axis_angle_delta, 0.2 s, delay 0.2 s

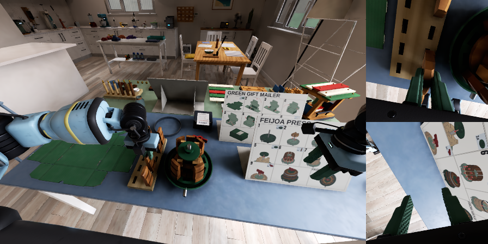R 419 -375 220, 0 -1 -100, 98 -22 0, 48. L 443 186 144, 1 0 -100, 0 -100 0, 13. Base. Camera 184 10 587, 73 9 -67, 12 -99 0

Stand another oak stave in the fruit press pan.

left position: -0.9 -0.4 9.6; rotation: -0.04 0.10 -0.99 3.5; gripper: 0.0
base: 0.0 0.0 0.0
